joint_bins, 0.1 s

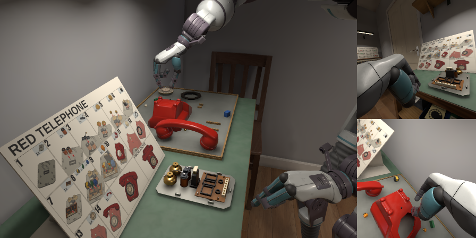R joints 99 82 -103 117 43 -46 66, 624 -452 157, 6 4 -100, 99 -16 5, 10, tips 21 36 153, 23 79 155, 8 54 93. L joints -2 15 -8 121 -4 -24 42, 578 148 45, 61 -37 -70, -79 -24 -56, 0, tips 29 -54 100, 26 -59 153, 8 -54 93. Torso joints 523. Base. Camera 924 523 503, -31 -84 -44, -94 34 1

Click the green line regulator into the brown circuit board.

126 126 131 127 124 110 150 22 128 128 128 128 128 128 128 128 128 128 128 128 128 128 128 128 0 128 128 128 128 128 128 128 128 128 128 128 128 128
